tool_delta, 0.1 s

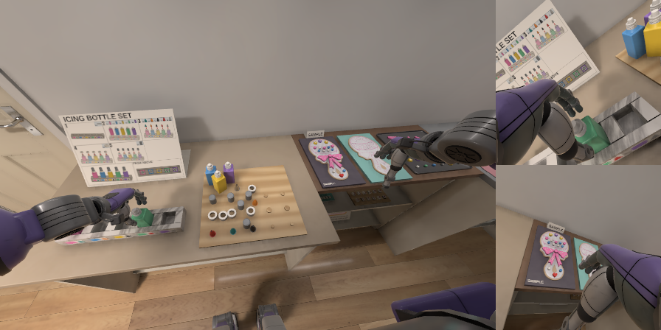R 394 367 312, 0 100 0, 34 0 94, 96, tips 15 -12 123, 21 106 124, 4 106 125, -13 107 122. L -359 504 243, 0 100 0, 12 0 -99, 58, tips 14 -10 124, 24 -83 126, 7 -83 126, -10 -42 60. Base. Camera 1429, 0 75 66, 100 0 0

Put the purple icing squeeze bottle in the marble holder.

R500500500t500500500 L521488456500500500501t500501500i500499500m500499500r500501504
